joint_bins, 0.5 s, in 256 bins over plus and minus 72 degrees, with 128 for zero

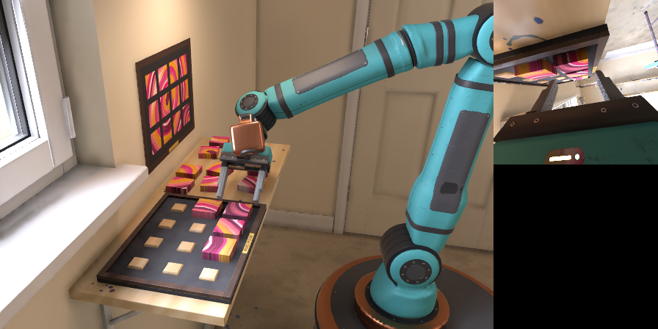R joints 5 -13 129 58 69 -107, 522 136 897, 18 78 -60, -97 22 0, 72. Camera 495 991 1372, 1 -91 -42, -100 -1 0

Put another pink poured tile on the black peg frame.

152 124 130 123 137 124 167
